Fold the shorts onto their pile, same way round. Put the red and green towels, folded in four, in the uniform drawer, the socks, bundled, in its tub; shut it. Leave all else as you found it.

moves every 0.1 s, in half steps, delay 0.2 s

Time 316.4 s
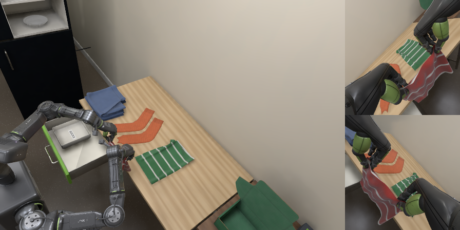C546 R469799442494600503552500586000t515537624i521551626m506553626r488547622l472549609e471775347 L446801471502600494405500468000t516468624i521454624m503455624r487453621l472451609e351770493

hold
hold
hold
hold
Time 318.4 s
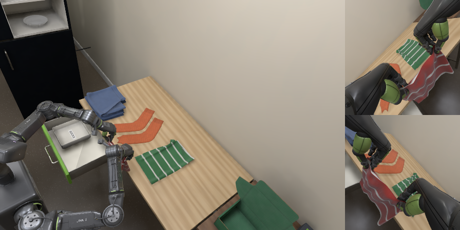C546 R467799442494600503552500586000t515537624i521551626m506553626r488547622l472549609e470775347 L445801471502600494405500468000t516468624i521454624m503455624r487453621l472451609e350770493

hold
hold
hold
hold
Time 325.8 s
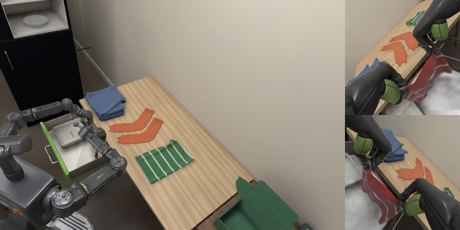C546 R418832494495600504553500585000t515537624i521551626m506553626r488547622l472549609e464788418 L396833522502600494405500469000t516468624i521454624m503455624r487453621l472451609e306788481

R501532498 L502530501
R496532494 L496530494
R493530492 L493530492
R489528490e495510502 L489528490
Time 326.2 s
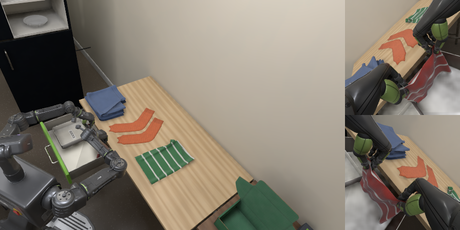C546 R420839495494600504553500585000t515537624i521551626m506553626r488547622l472549609e464791417 L397841523502600494405500469000t516468624i521454624m503455624r487453621l472451609e309791481

R486526487 L486526487
R483522483 L481522484
R480520482 L478520481
R478518481 L478518481
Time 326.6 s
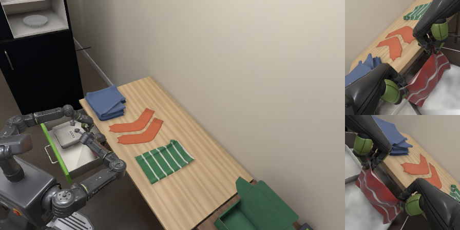C546 R417846493494600504553500585000t515537624i521551626m506553626r488547622l472549609e463794417 L395847521502600494405500469000t516468624i521454624m503455624r487453621l472451609e306795480

R476516480 L478516481
R478518481 L478516481
R478520481 L478518481499502502500
R480520482 L480520482
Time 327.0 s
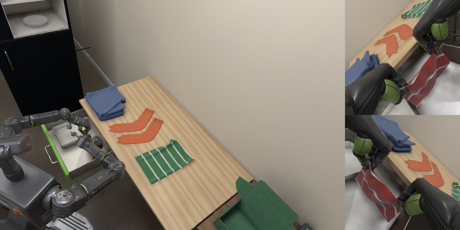C546 R412850489494600504553500585000t515537624i521551626m506553626r488547622l472549609e462797417 L390851517502600494405500469000t516468624i521454624m503455624r487453621l472451609e300797478

R480520482 L480520482500500500500e481504493
R480520482 L480520482e477504492
R480518482 L480518482e479504492
R483516483 L483516483
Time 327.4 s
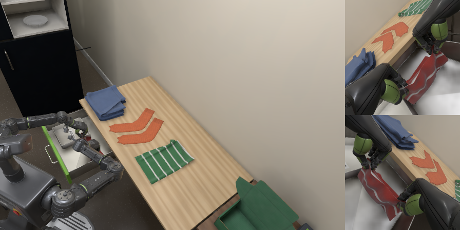C546 R407855485494600504553500585000t515537624i521551626m506553626r488547622l472549609e460801417 L385856514501600494405499469000t516468624i521454624m503455624r487453621l472451609e295798476

R490510489 L490510489
R496504494 L496504494
hold
hold
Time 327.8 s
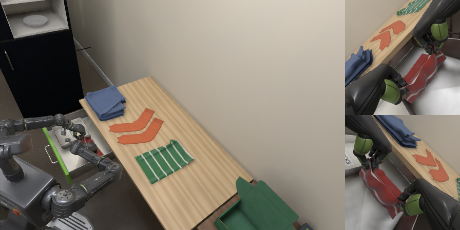C546 R404858483494600504553500585000t515537624i521551626m506553626r488547622l472549609e458804417 L382860511501600494405499469000t516468624i521454624m503455624r487453621l472451609e291799475

hold
hold
hold
R502496496
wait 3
R500502496 L498500495
R494506493 L493504492
R490510489 L489510490
